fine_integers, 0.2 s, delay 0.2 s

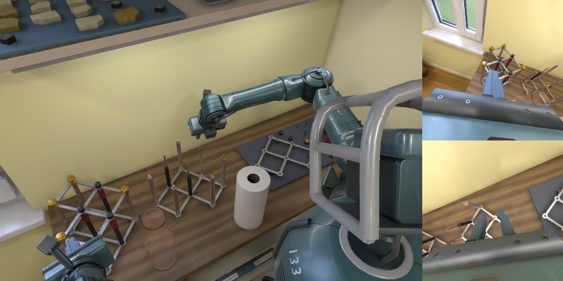R 544 -317 223, 38 -29 -88, -63 -78 -1, 28. L 537 205 317, 82 -30 -49, -34 -94 1, 0. Base. Camera 123 308 906, 38 -62 -69, -85 -52 -1
54430,-31664,22346,27385,-9667,6980,2836,53745,20480,31732,25298,-4405,14743,0,0,0,0

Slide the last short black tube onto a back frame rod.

48397,-40129,20978,28399,-7119,7467,2836,53743,20490,31730,25310,-4398,14745,0,0,2,0
